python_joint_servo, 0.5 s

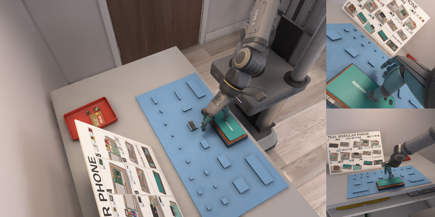R joints -63 -4 -23 127 -42 30 75, 391 225 866, 0 12 -99, 100 0 0, 47, tips 13 -1 103, 13 79 104, 5 37 62. Torso joints 411. Base. Camera 684 509 1490, -23 -54 -81, -89 45 -4
arm.servo_j([-1.106, -0.071, -0.402, 2.222, -0.737, 0.520, 1.304])
arm.gripper.move(0.047)
arm.move_thumb(0.013, -0.001, 0.103)
arm.move_index(0.013, 0.079, 0.104)
arm.move_middle(0.005, 0.037, 0.062)
torso.move(0.411)
base.move(0.000, 0.000, 0.000)

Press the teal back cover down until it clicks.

arm.servo_j([-1.098, -0.048, -0.397, 2.237, -0.771, 0.489, 1.347])
arm.move_index(0.013, 0.080, 0.104)
